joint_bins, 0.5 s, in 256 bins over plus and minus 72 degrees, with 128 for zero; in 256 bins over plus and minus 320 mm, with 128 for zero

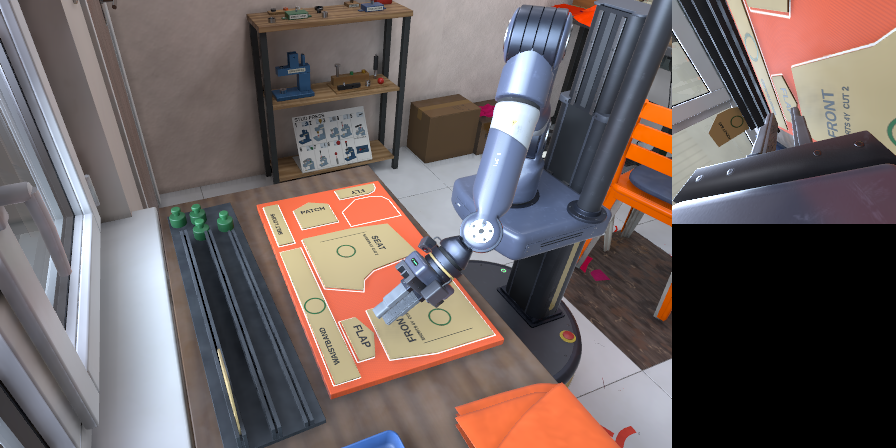R joints -43 46 94 -93 33 -145, 553 293 797, 78 -1 -62, -62 2 -78, 22. Torso joints 383. Base. Camera 846 807 1450, -29 -74 -61, -93 36 0

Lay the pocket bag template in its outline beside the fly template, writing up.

128 127 128 130 128 132 144 128 128 128 128
